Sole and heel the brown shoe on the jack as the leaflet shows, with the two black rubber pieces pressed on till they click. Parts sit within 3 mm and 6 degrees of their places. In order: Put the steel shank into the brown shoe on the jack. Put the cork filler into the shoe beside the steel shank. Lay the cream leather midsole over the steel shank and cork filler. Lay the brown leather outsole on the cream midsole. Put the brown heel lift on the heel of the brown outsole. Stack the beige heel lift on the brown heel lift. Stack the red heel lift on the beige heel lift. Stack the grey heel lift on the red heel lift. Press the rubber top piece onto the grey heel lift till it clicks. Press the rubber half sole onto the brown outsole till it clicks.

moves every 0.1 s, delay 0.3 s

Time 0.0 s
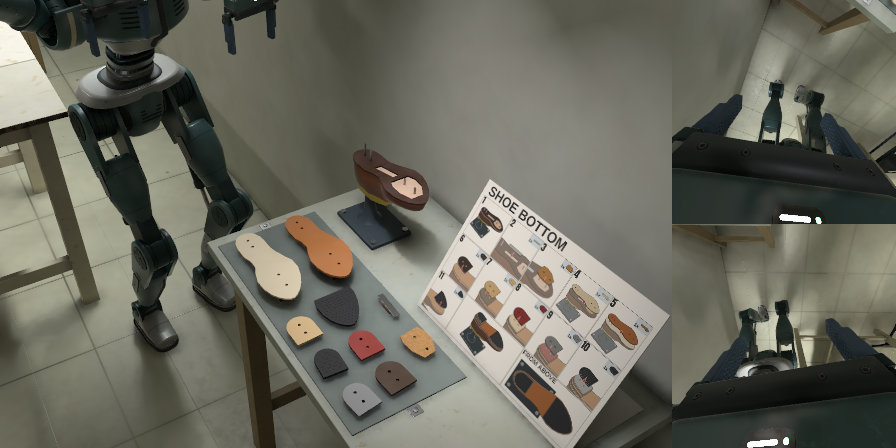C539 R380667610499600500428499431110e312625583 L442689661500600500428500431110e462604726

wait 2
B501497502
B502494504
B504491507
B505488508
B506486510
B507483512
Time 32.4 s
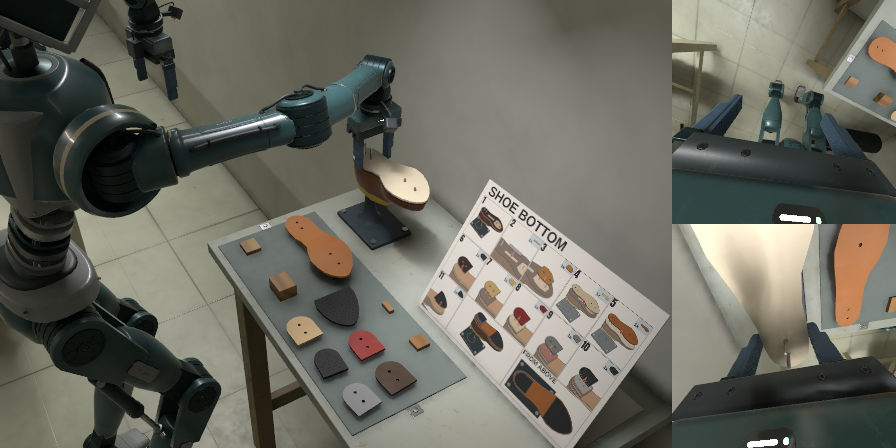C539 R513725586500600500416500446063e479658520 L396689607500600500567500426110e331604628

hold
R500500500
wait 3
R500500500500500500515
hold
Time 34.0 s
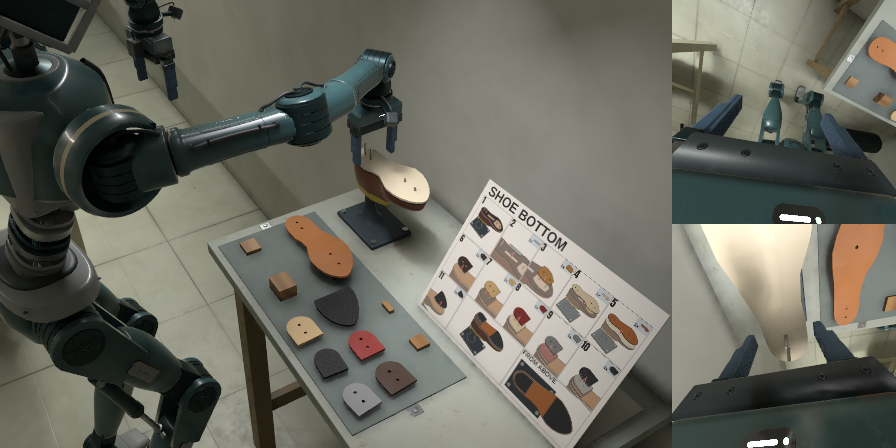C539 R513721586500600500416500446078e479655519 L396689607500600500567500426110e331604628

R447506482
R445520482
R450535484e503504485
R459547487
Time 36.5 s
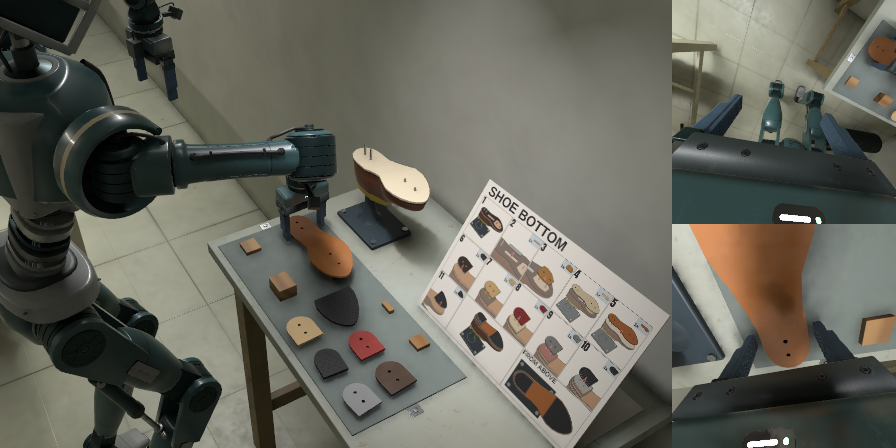C539 R474764573500600500416500446078e482669510 L396690607500600500567500426110e331605628

hold
hold
hold
R500498500
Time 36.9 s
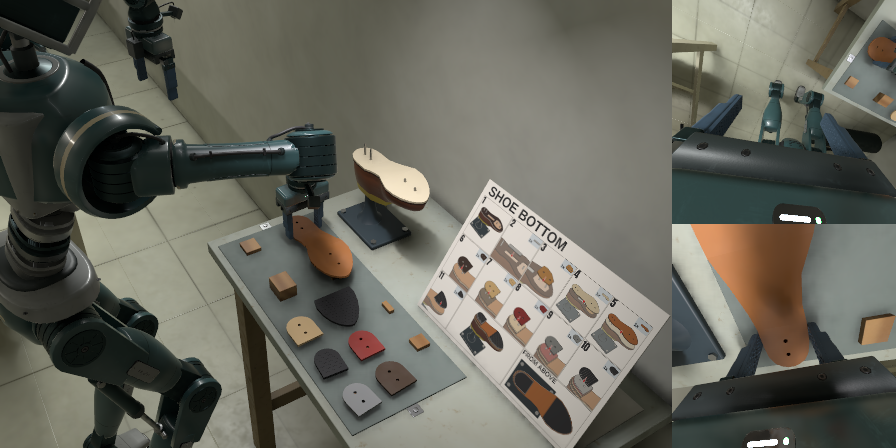C539 R474764573500600500416500446064e482669510 L396689607500600500567500426110e331604628

R500489500500500500490
R501475500
R502458501
R505445502
R509438503
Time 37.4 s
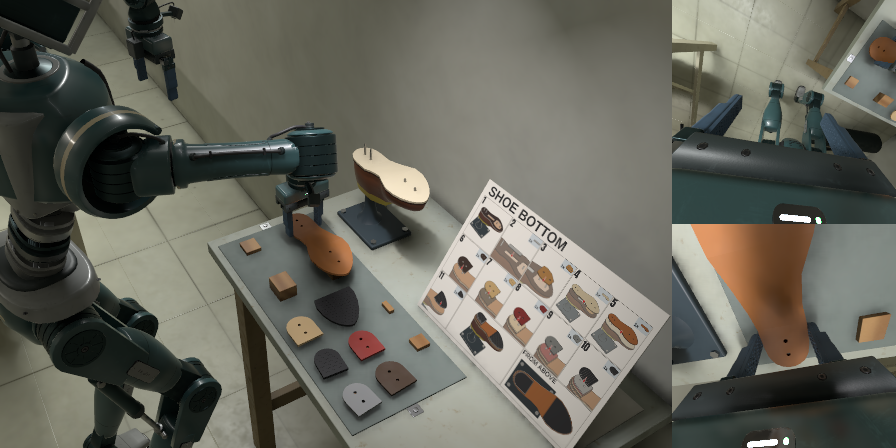C539 R474761573500600500416500446064e482668509 L396690607500600500567500426110e331604628

R514438504
R522441507e498475495
R530446510e497478502
R540455514e496483510
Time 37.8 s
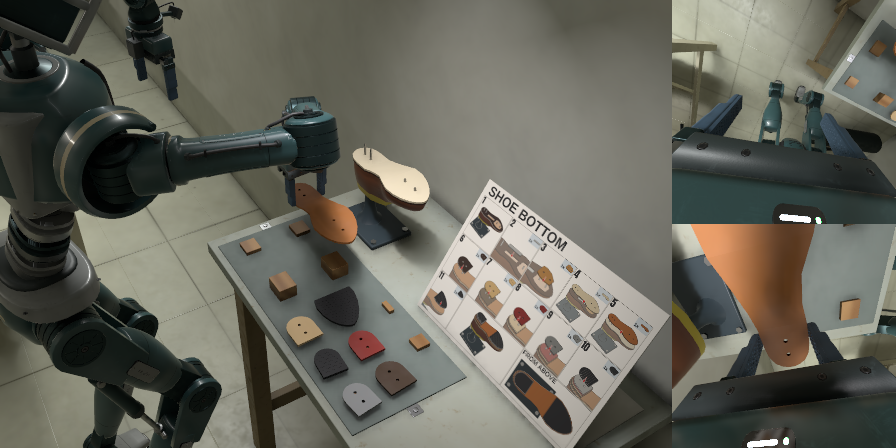C539 R477738574500600501416500446063e483658504 L396689607500600500567500426110e331604628

R548466516
R554479517
R554493517500500499500
R543504514
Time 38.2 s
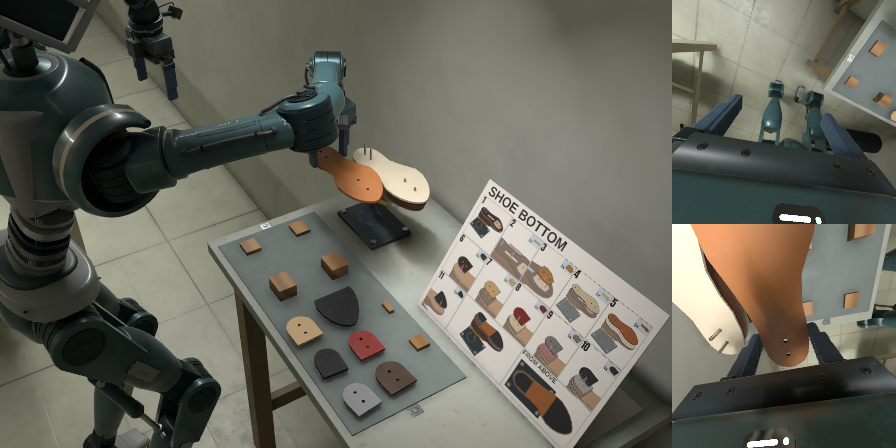C539 R491717578499600500416499446063e482649504 L396690607500600500567500426110e331604628

R528508510
R514507505
hold
hold
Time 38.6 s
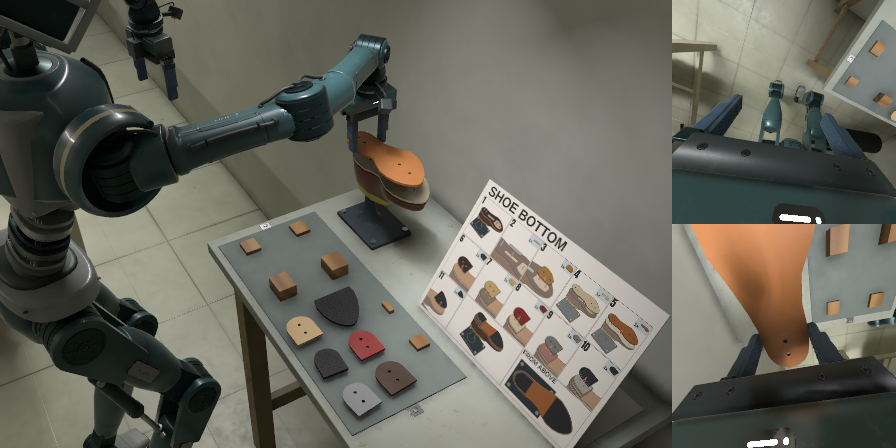C539 R511714585499600500416499446063e480651516 L396690607500600500567500426110e331604628

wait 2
R500501500
R501503500
R501505500
R500506500
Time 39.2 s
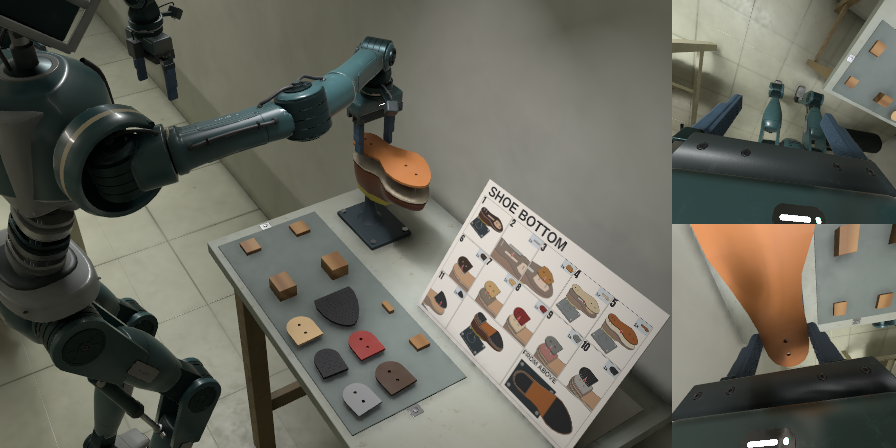C539 R513715585500600500416500446063e479653519 L396689607500600500567500426110e331604628

R499506500
R500506500
R500506500
R500506500
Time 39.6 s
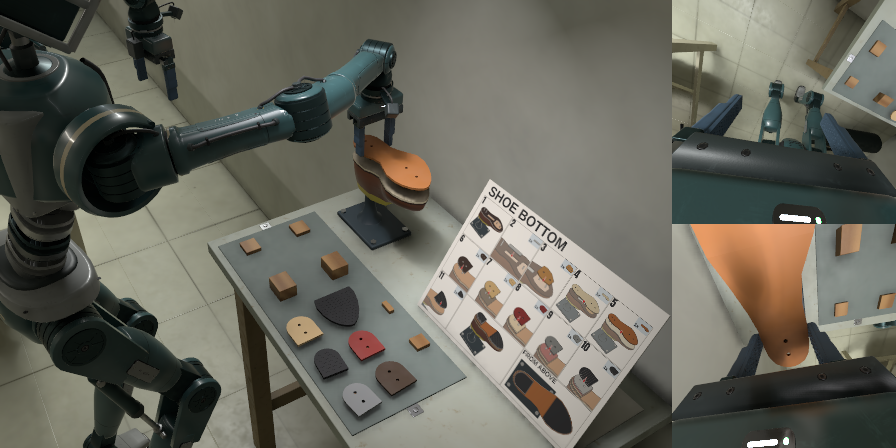C539 R513717585500600500416500446063e479654519 L396689607500600500567500426110e331604628

R500506500
R500506500
R500506500
R500505500
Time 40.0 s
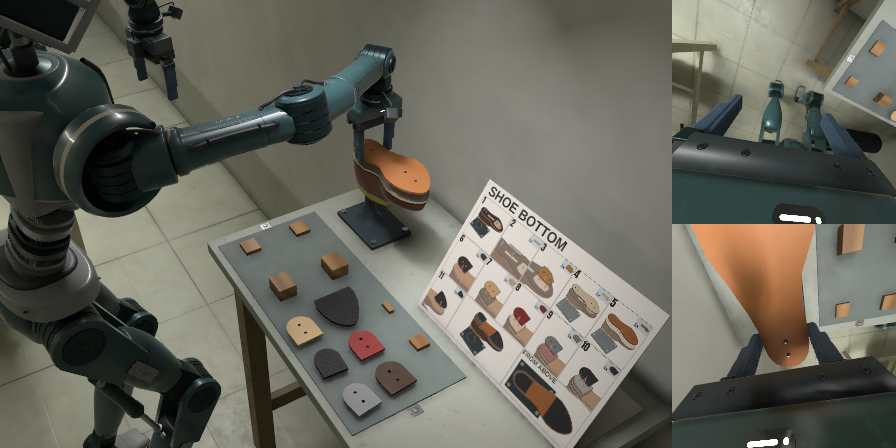C539 R513720585500600500416500446063e479655519 L396689607500600500567500426110e331604628

R500505500
R500506500
R500506500
R500504500
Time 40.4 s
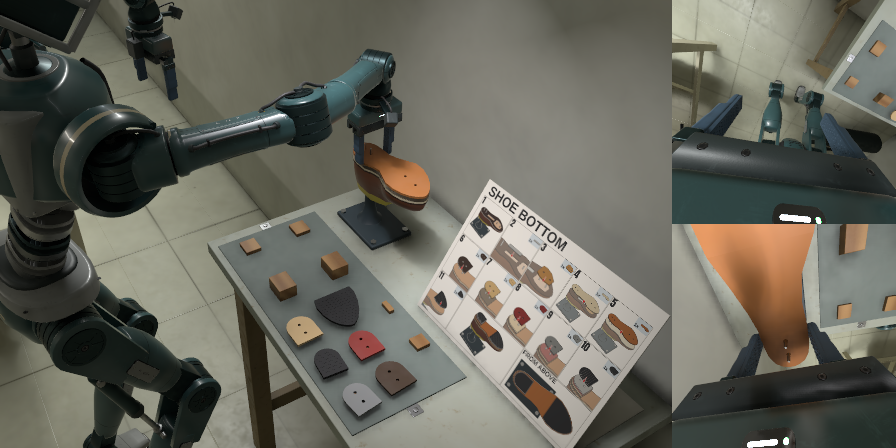C539 R513722585500600500416500446063e479656519 L396689607500600500567500426110e331604628

hold
hold
R500502500500500500510
hold
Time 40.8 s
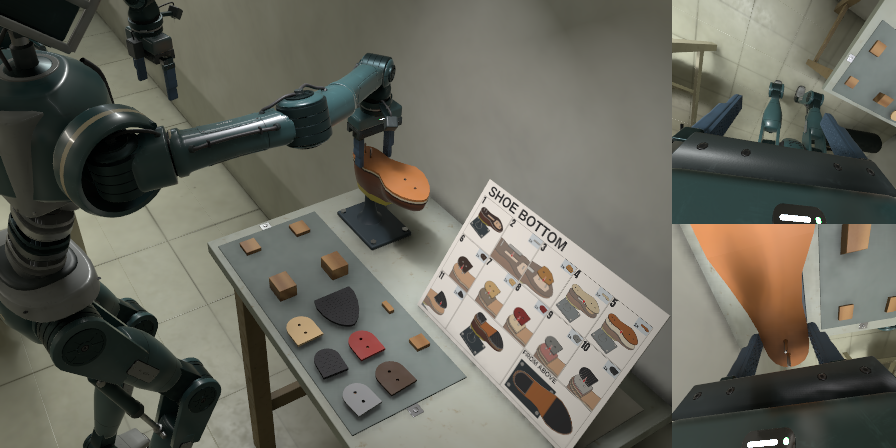C539 R513724585500600500416500446063e479657520 L396689607500600500567500426110e331604628

hold
hold
R500493500
R500482500
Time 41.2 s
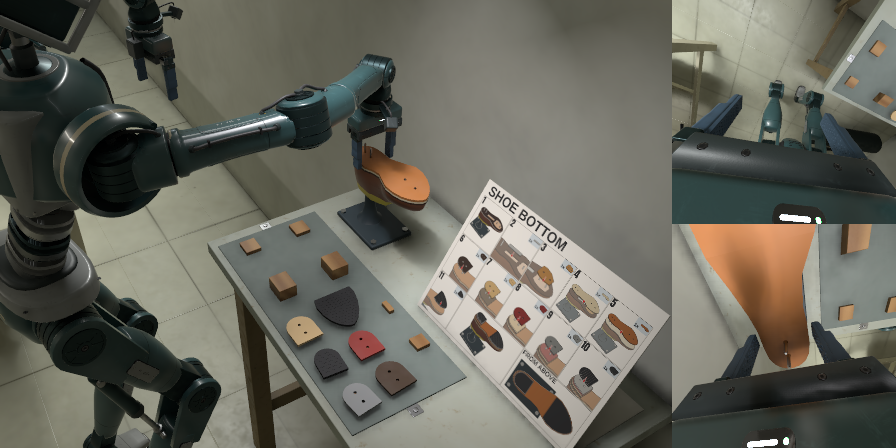C539 R513725585500600500416500446073e479658520 L396690607500600500567500426110e331604628

R500473496
R501471488
R502476473
R503483454
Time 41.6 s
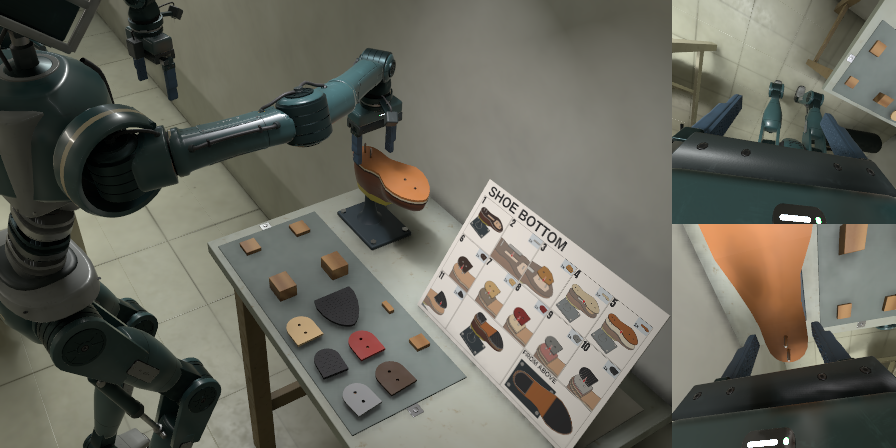C539 R513720585500600500416500446073e479656519 L396689607500600500567500426110e331604628

R504490440499499500500e507489440
R504496434e503493437
R503501434500499500500
R504506434500499500500
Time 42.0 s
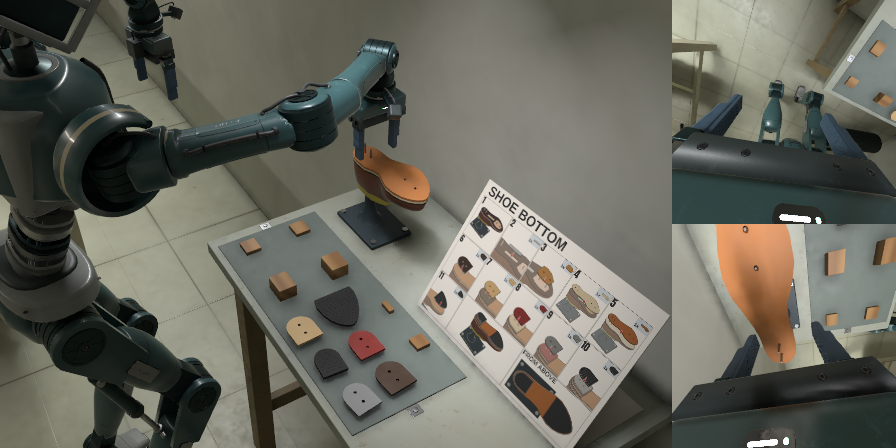C539 R514711571500600500416500446073e482650507 L396690607500600500567500426110e331604628

R504510434
R504514434499499501500
R504517435
R504519437499499500500
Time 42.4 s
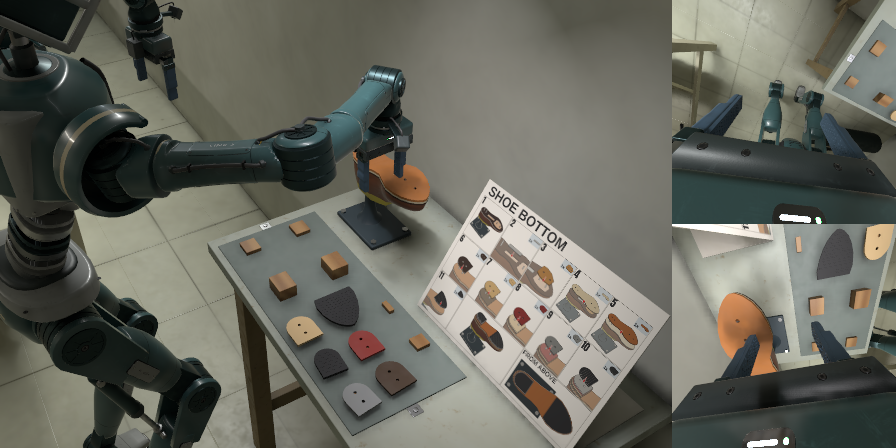C539 R515712544501600500417501445073e481650480 L396689607500600500567500426110e331604628

R503522437
R503525438500499500500
R503528440
R504531441499499500500
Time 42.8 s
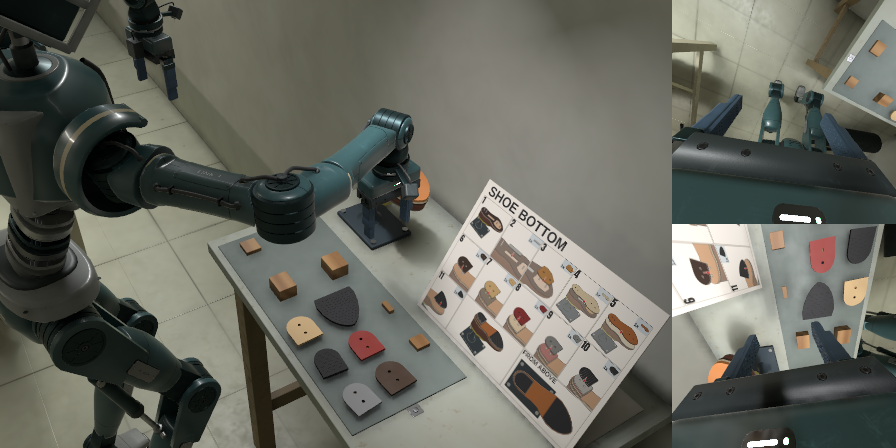C539 R516719516500600500417500444073e474657458 L396689607500600500567500426110e331604628

R504534442499499500500
R503537445
R503540449500499500500
R503544453
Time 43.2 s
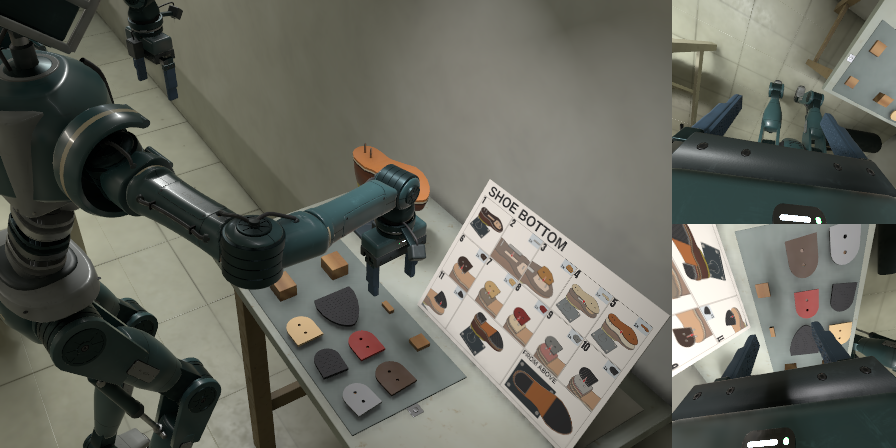C539 R517731491500600500418500442073e464664442 L396689607500600500567500426110e331604628

R503541465
R502533479
R501521491
R500509496
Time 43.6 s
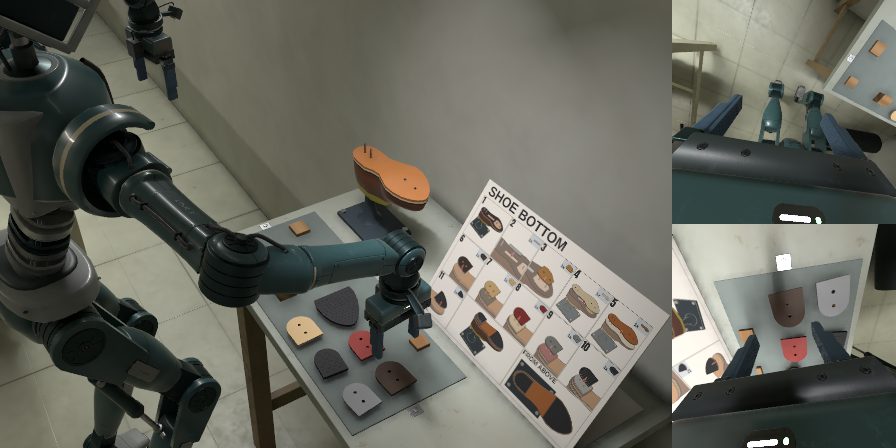C539 R518749470499600500419500442073e458666436 L396689607500600500567500426110e331604628

hold
hold
R500500501
R500504502
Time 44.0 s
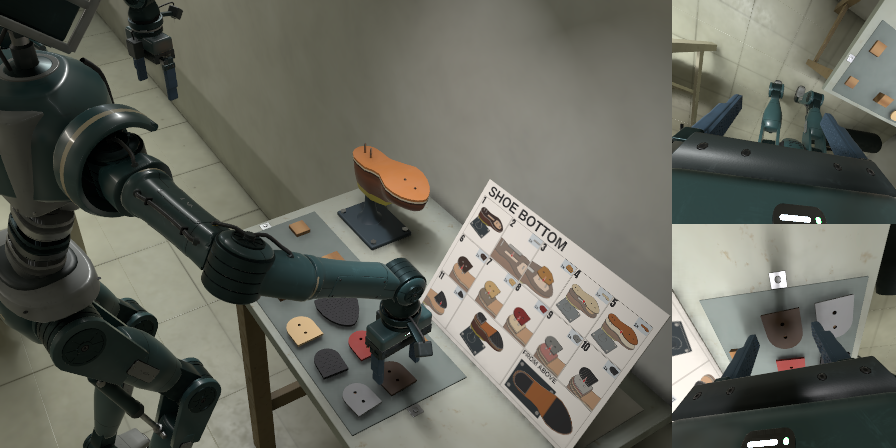C539 R518756466500600500419500442073e459666437 L396689607500600500567500426110e331604628

R500512503
R500517502
R500519501500501499500
R500514500
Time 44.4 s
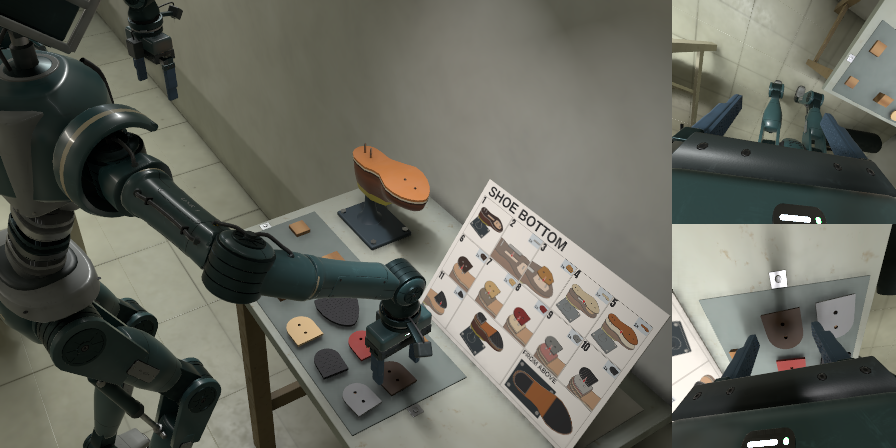C539 R518757466500600500419500442073e459666438 L396689607500600500567500426110e331604628

R500507500
hold
hold
hold
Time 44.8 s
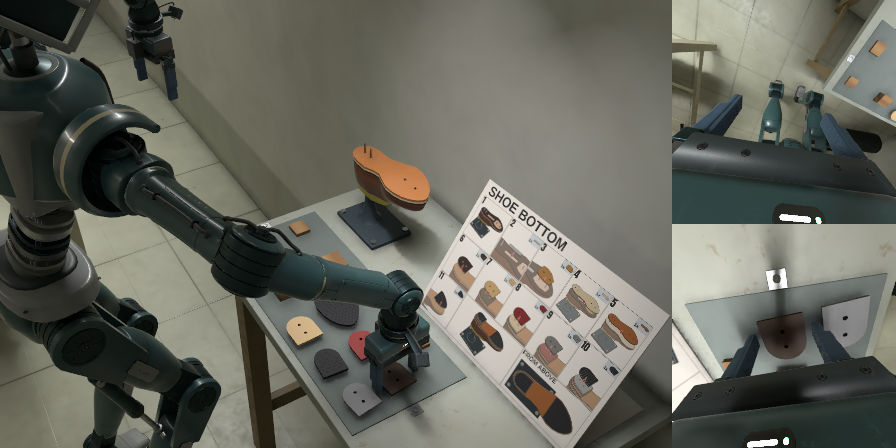C539 R518764467500600500418500442073e462666441 L396689607500600500567500426110e331604628

R500500500500500500479
hold
hold
hold
hold
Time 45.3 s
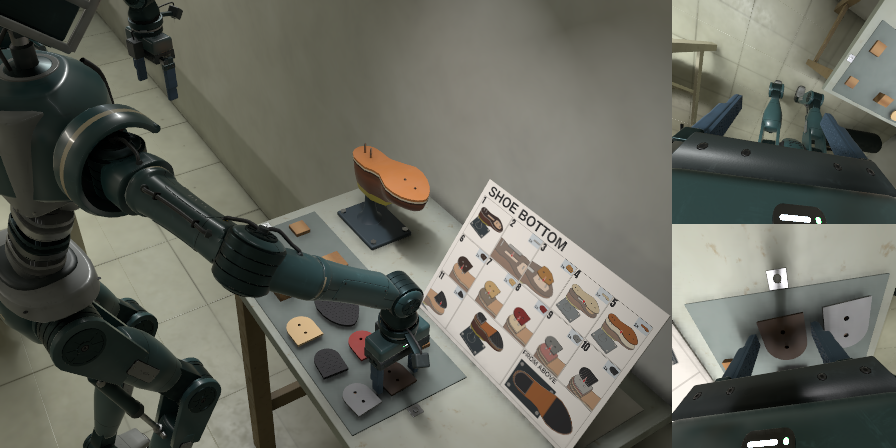C539 R518764467501600500418500442067e462666441 L396689607500600500567500426110e331604628

hold
R500494500500500500491
R500483501
R499468509
R498456519
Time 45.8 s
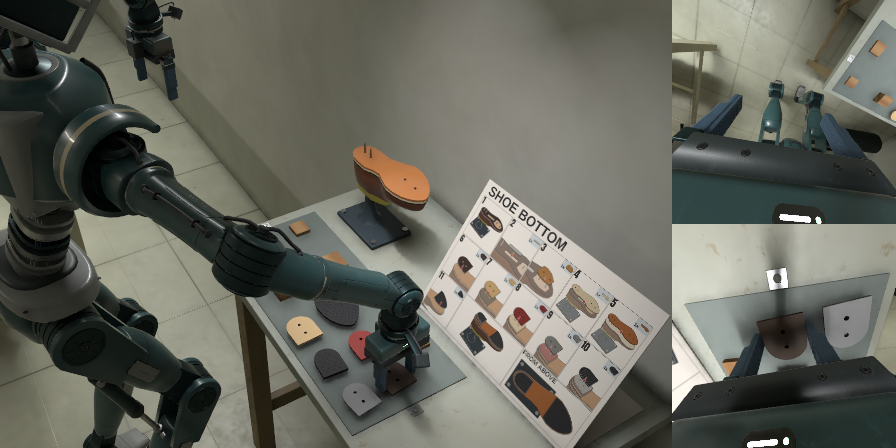C539 R518764467501600500418501442059e462666441 L396689607500600500567500426110e331604628

R498451530
R497452539500501501500
R496456546
R496459551500501501500
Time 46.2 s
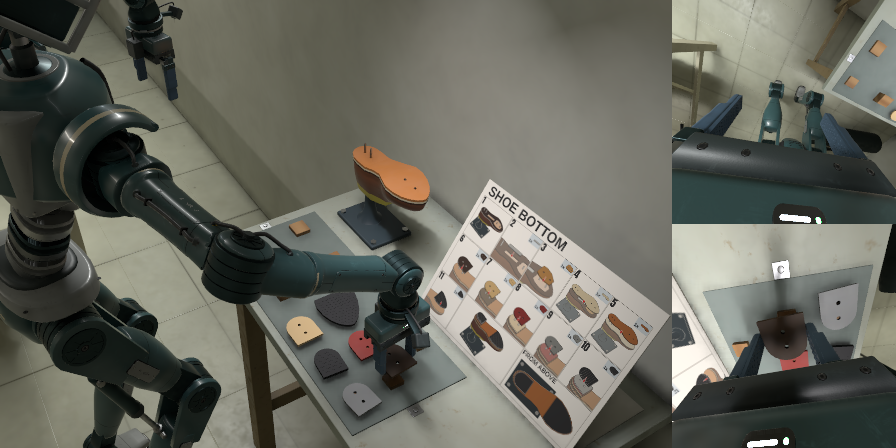C539 R518752471501600500418501442058e458666437 L396689607500600500567500426110e331604628

R496463554500502500500
R496468555
R495471557500501500500
R495474559500501501500
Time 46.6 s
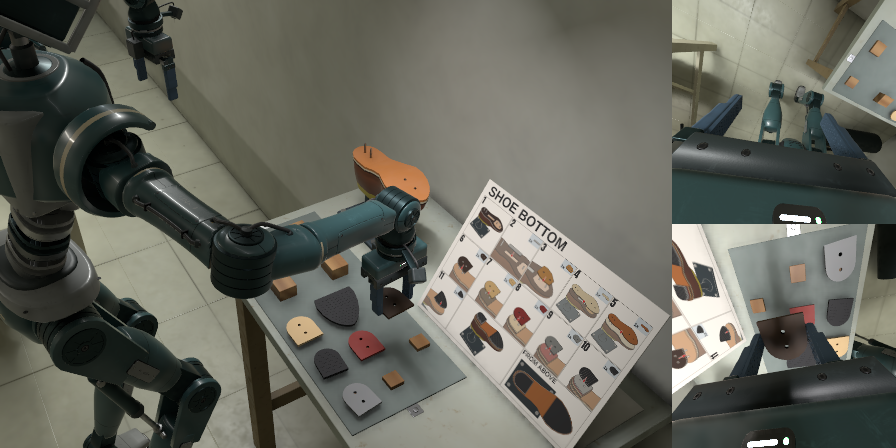C539 R517733489500600500418500443058e462664440 L396689607500600500567500426110e331604628

R496477561e524487541
R496480561501501500500e522485544
R495482561501502500500
R495485563
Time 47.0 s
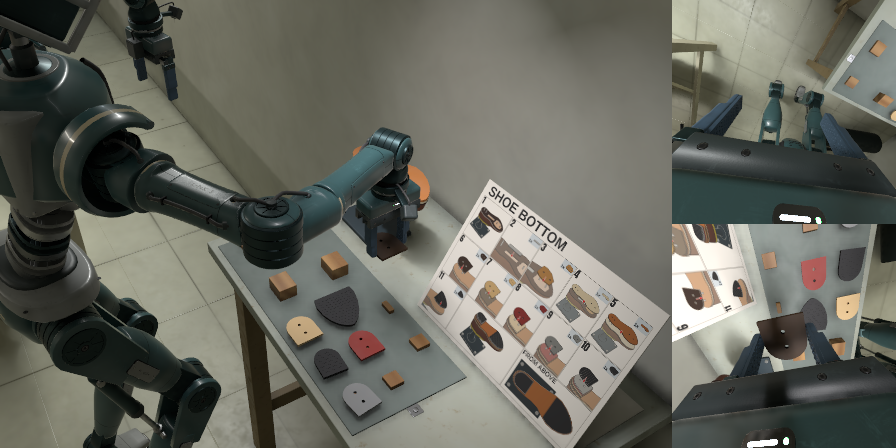C539 R515720513500600499416500445058e472661453 L396689607500600500567500426110e331604628

R495489564500501500500
R495492564500501500500
R495494564
R495498564501501500500
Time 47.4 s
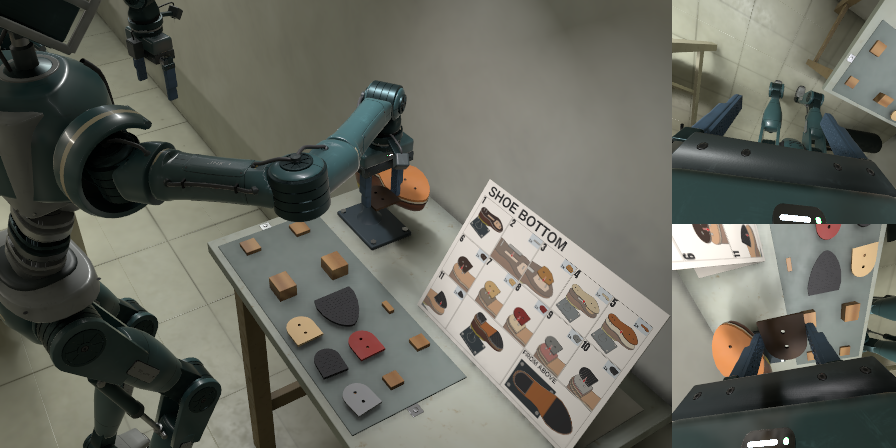C539 R514713539500600500415500447058e480655472 L396689607500600500567500426110e331604628

R495502563501502499500
R496507561
R497510551
R498513535
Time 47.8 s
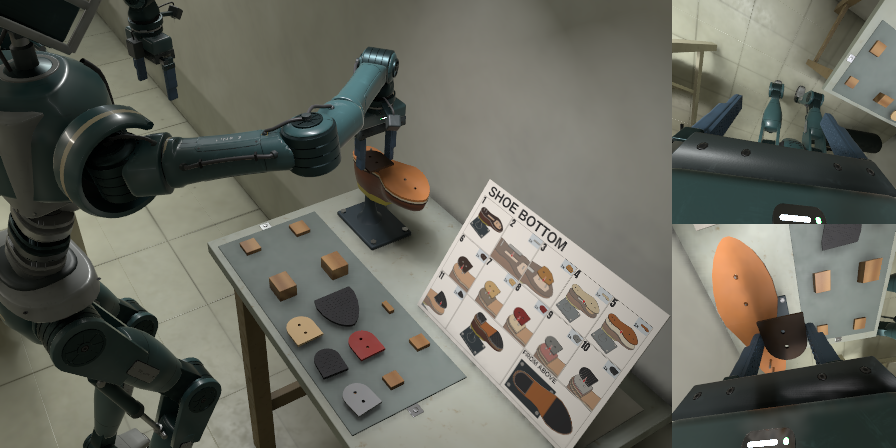C539 R512710566499600500414499448058e483653498 L396689607500600500567500426110e331604628

R499510519
R500506507500500500500
hold
hold
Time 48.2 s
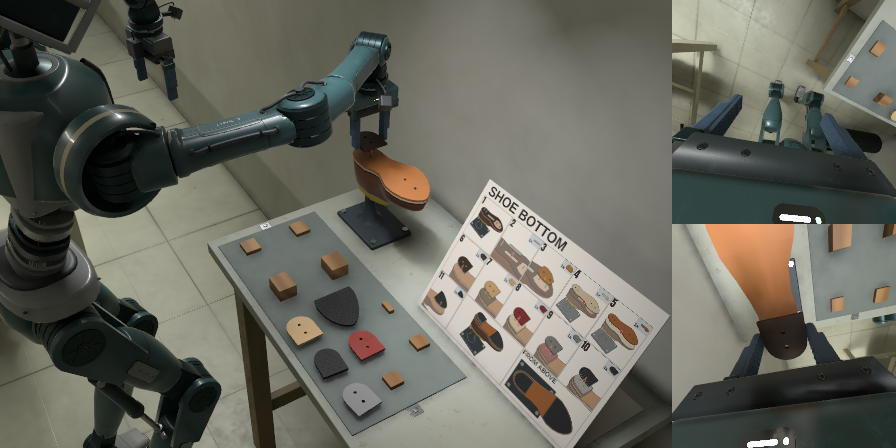C539 R511714588500600500414500449058e479656519 L396690607500600500567500426110e331604628

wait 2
R501502499
R502504499
R501506499
R500506499
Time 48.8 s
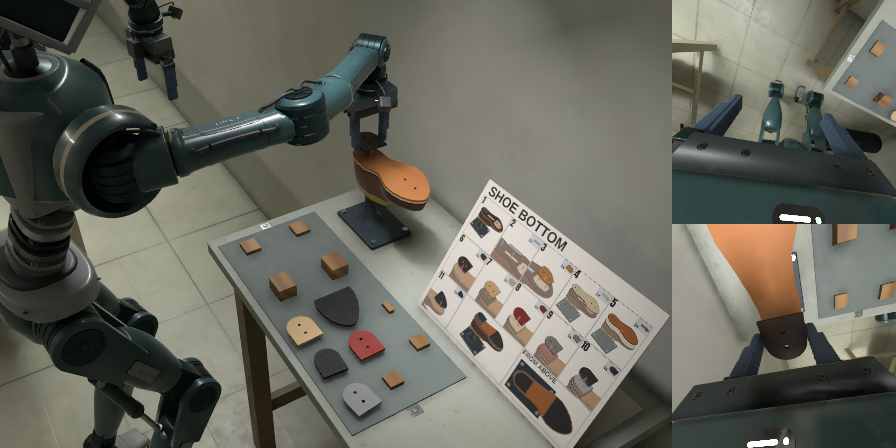C539 R511715589500600500414500449058e478657522 L396689607500600500567500426110e331604628

R500506499
R500506500
R500506500
R500506500
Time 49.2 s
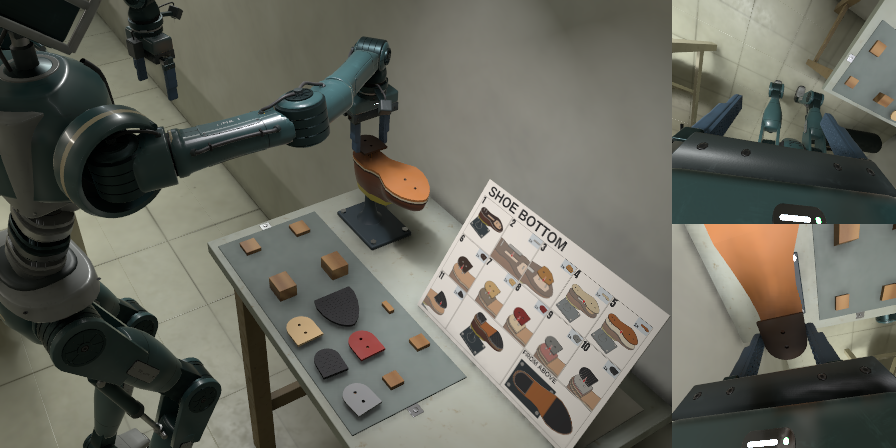C539 R511717589500600500414500449058e479658522 L396689607500600500567500426110e331604628

R500506500
R500506500
R500506500
R500506500
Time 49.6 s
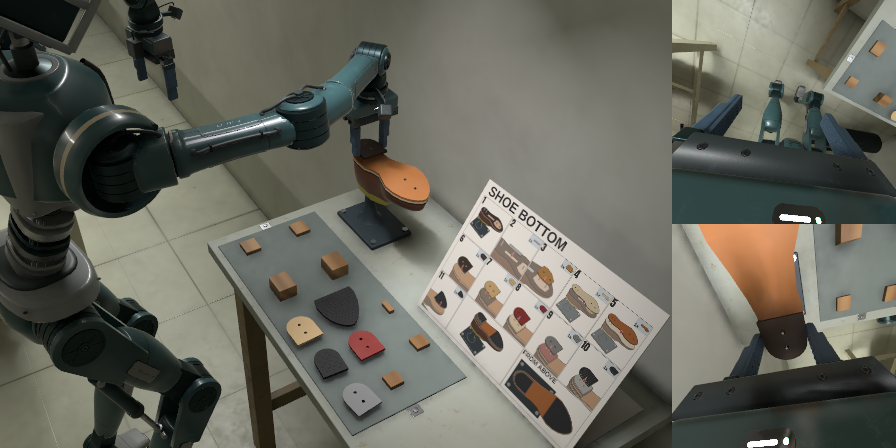C539 R511720589500600500414500449058e479659522 L396689607500600500567500426110e331604628

R500505500
hold
hold
hold
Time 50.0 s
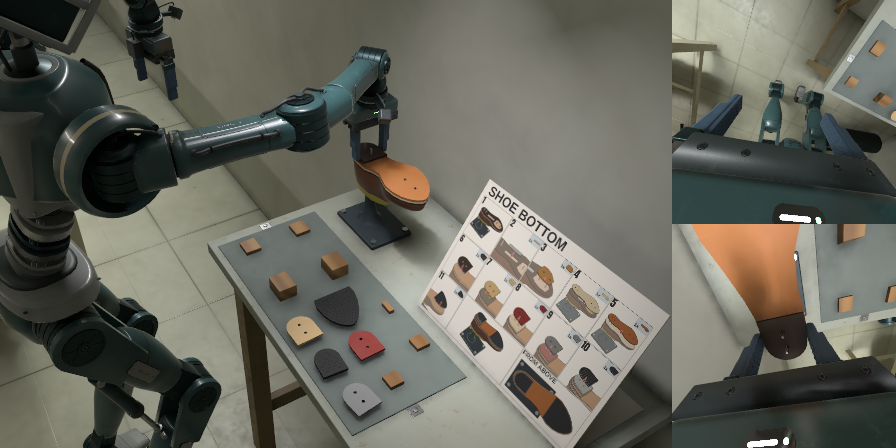C539 R511723589500600500414500449058e479660522 L396689607500600500567500426110e331604628

R500500500501500500512
hold
hold
hold
R500496500
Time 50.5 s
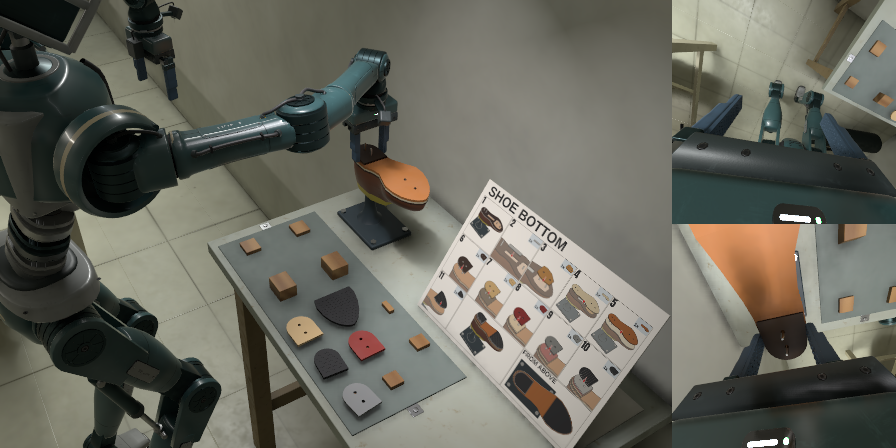C539 R511723589500600500414500449058e479661521 L396689607500600500567500426110e331604628

R500486500
R499478497
R496478490e503483486
R492482478e508485473
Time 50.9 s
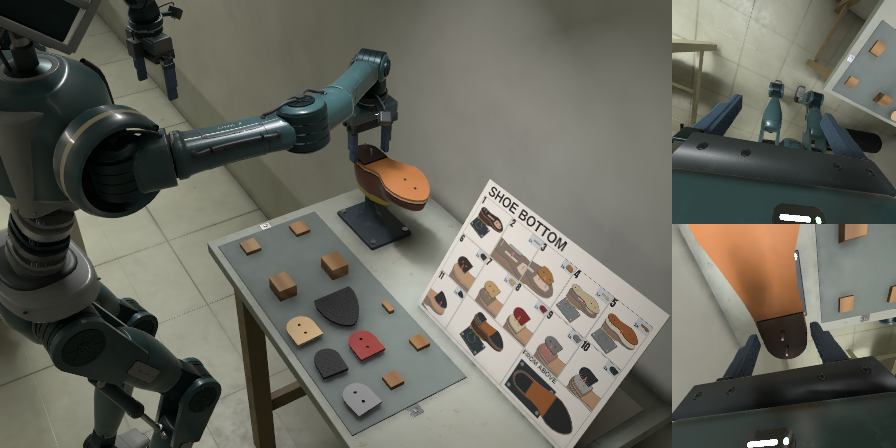C539 R511723589500600500414500449070e479661521 L396689607500600500567500426110e331604628

R487489461
R482495448
R479501441
R478506441
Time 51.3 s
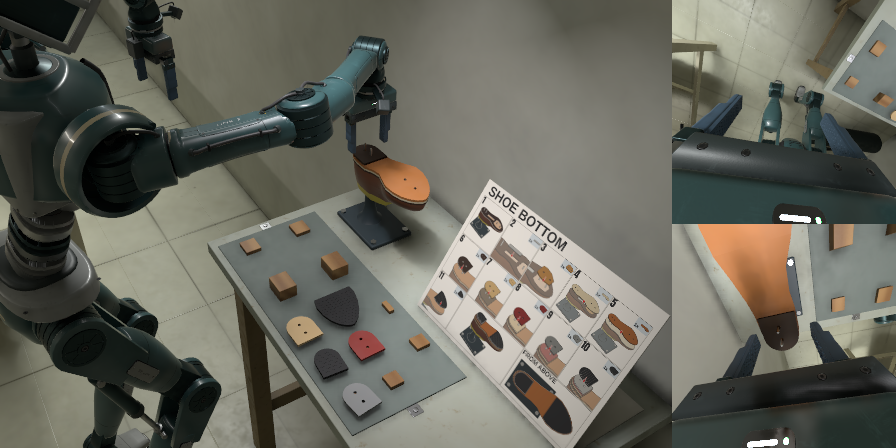C539 R509714585500600500414501449070e480655515 L396689607500600500567500426110e331604628

R479511440499499501500
R479515441
R480518442
R480522442
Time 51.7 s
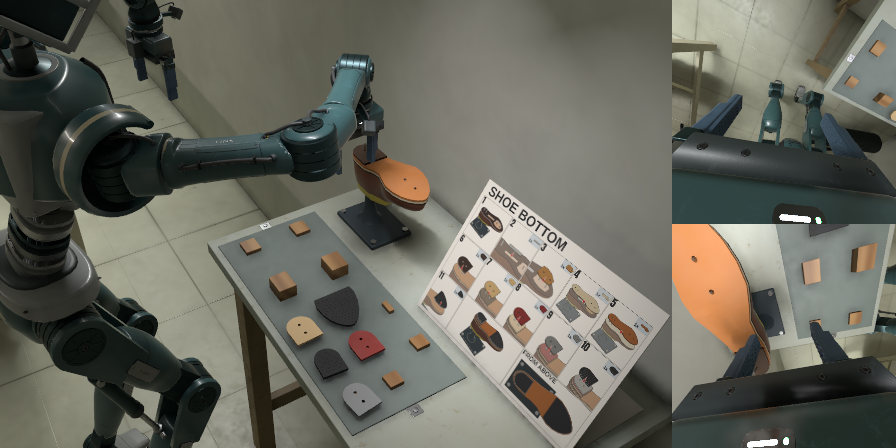C539 R501714562501600501414501449070e483654488 L396690607500600500567500426110e331604628

R480525443499499500500
R480527445
R481530447
R482533448
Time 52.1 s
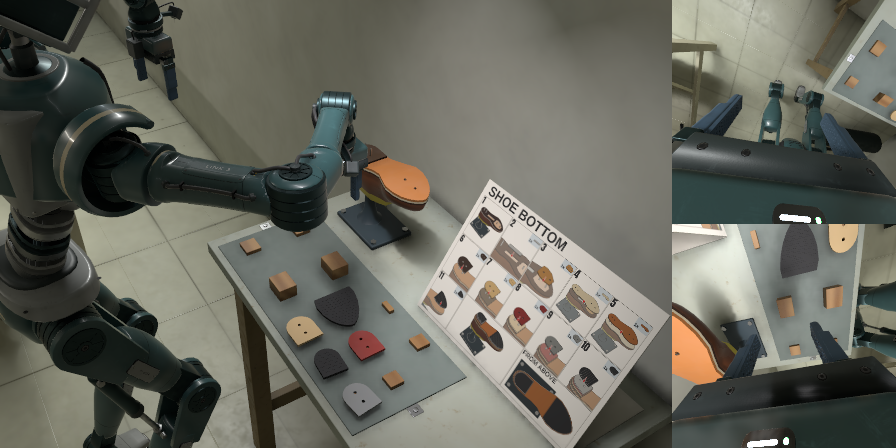C539 R492721537500600501414500449070e477659464 L396689607500600500567500426110e331604628

R483536451500499501500
R484539454e467506468
R485542460e472505476
R488541468e482503486
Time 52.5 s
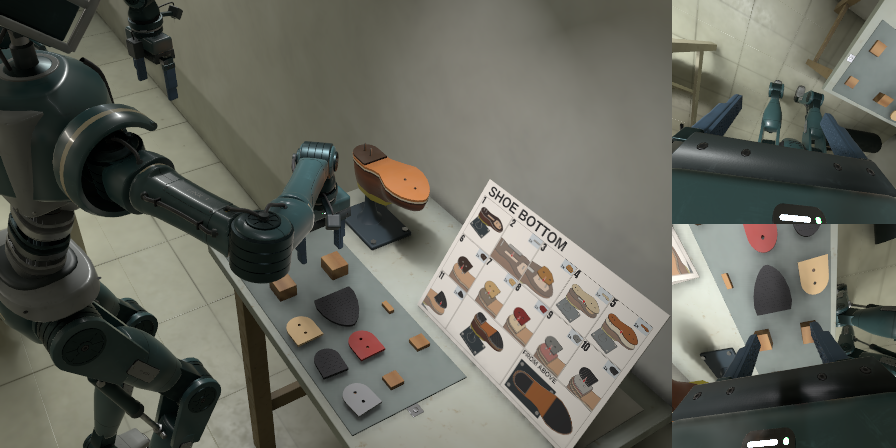C539 R484733515500600500415501448070e465664443 L396689607500600500567500426110e331604628

R493533480e493501495
R497523490
R499511497
hold
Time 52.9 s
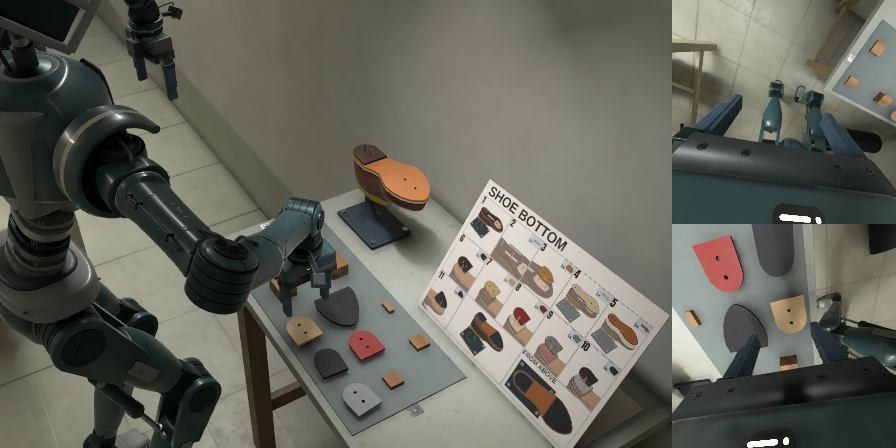C539 R477750498500600501415500447070e453666433 L396689607500600500567500426110e331604628

hold
hold
hold
R500507501
R500515502500499499500
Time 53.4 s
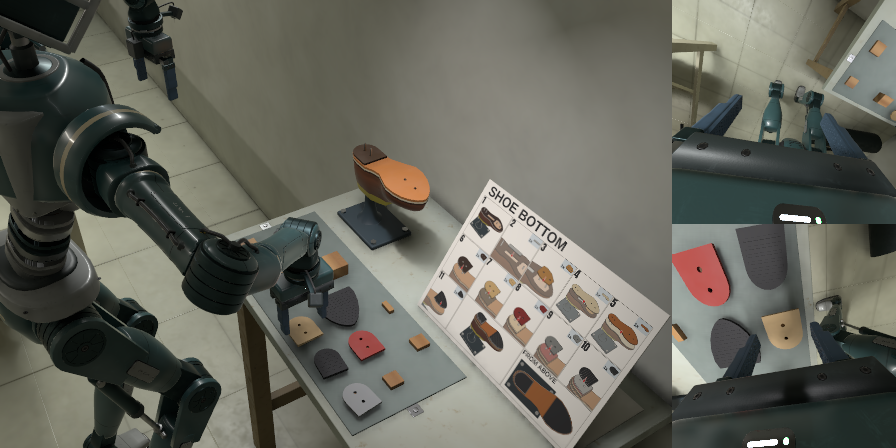C539 R476757495500600500415500447070e453666433 L396689607500600500567500426110e331604628

R500518502
R500516501
R500510500
hold
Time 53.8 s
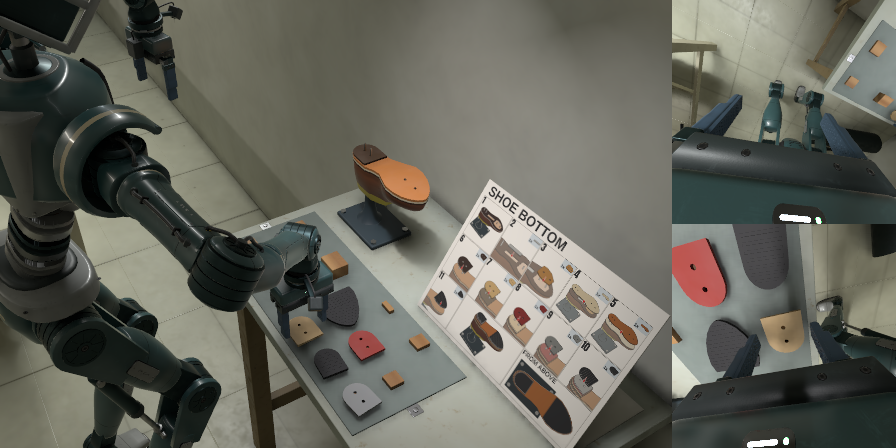C539 R476761496500600500416500446070e455666434 L396689607500600500567500426110e331604628

hold
hold
R500499501500500500480
hold
R500500500
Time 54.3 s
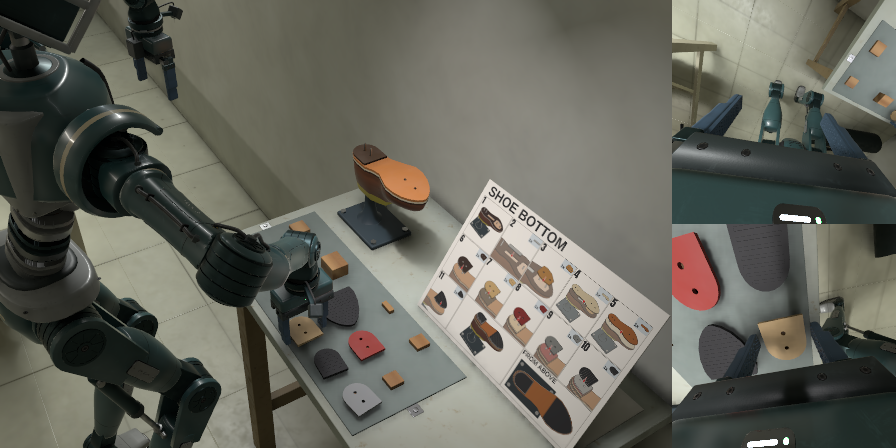C539 R476764496500600500416500446070e458666436 L396689607500600500567500426110e331604628

hold
hold
hold
R501494501500500500492
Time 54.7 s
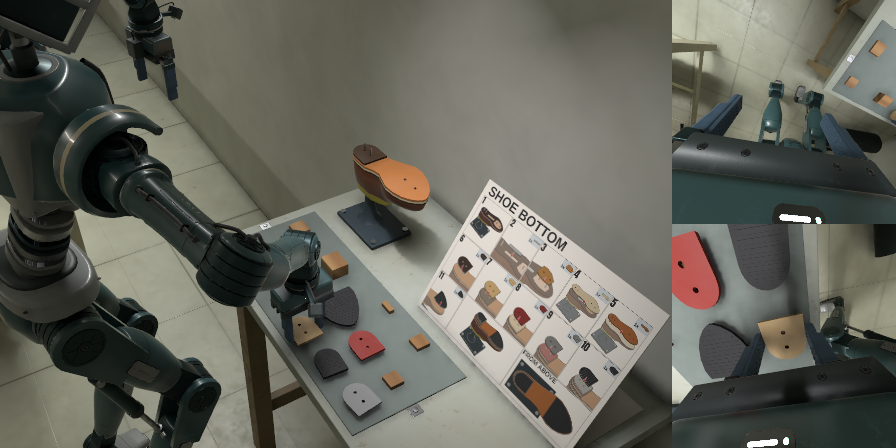C539 R476764496500600500416501446057e458666436 L396689607500600500567500426110e331604628

R501483502
R504470510
R508459522
R512453533
R514454540500501501500
R516457545
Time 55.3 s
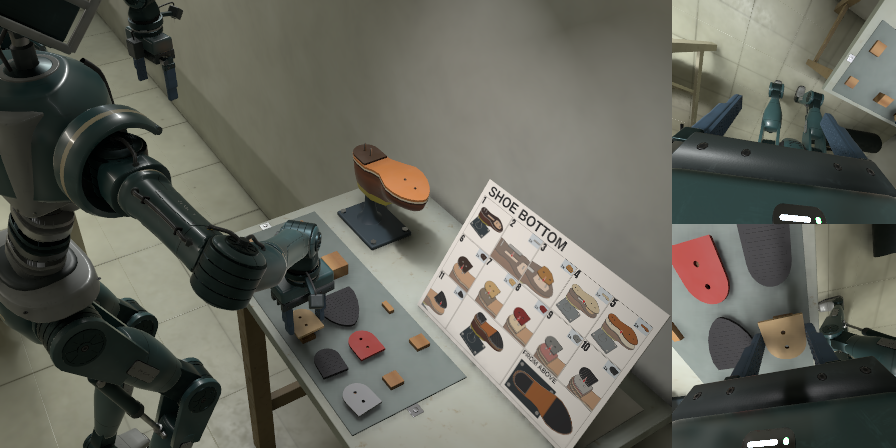C539 R477757497500600501416501446056e456666435 L396689607500600500567500426110e331604628

R518460549
R519464552
R519467553500501500500
R519470554
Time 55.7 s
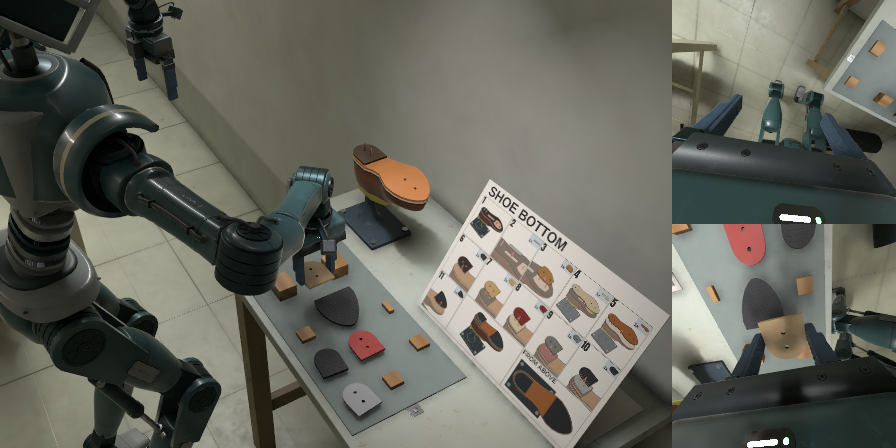C539 R483738513500600500415500447056e464665443 L396689607500600500567500426110e331604628

R520473556e522485553
R520477557
R522479558500501499500
R522484559
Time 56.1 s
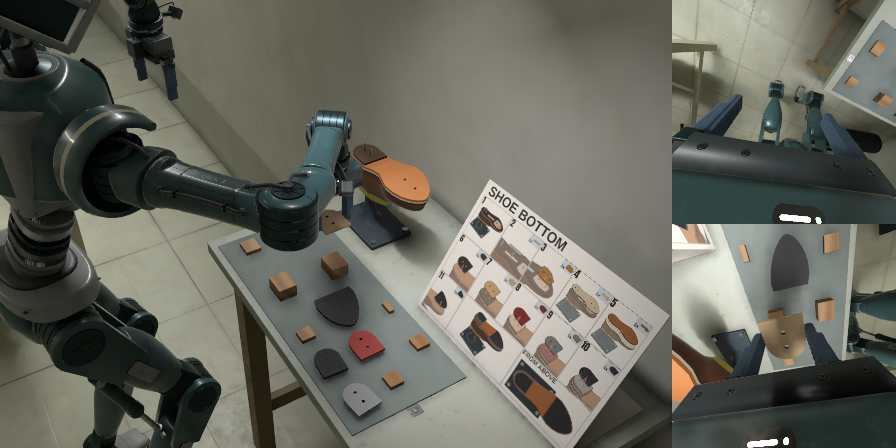C539 R491724535500600500415500448056e477661462 L396689607500600500567500426110e331604628

R522488560
R521493559
R521498557
R518504549
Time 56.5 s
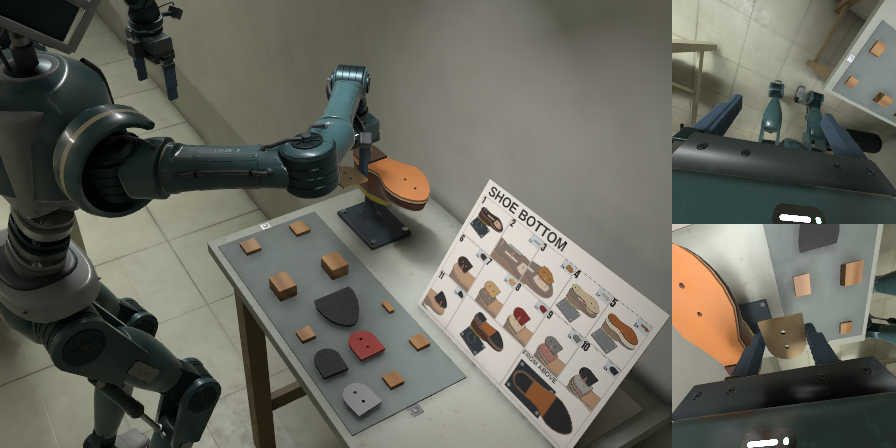C539 R501715560500600499414499449056e483656487 L396689607500600500567500426110e331604628

R514508535
R509508519501501499500
R505505507
hold
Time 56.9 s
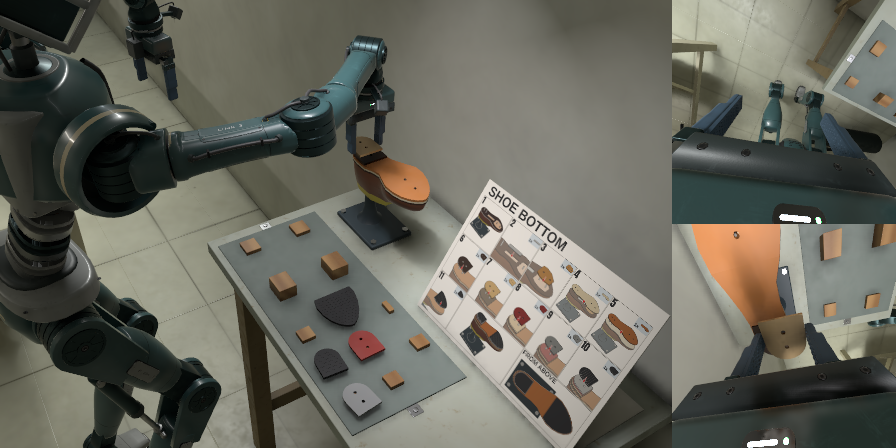C539 R509713583499600499414499449056e481656514 L396689607500600500567500426110e331604628

hold
hold
R500501500
R500503500
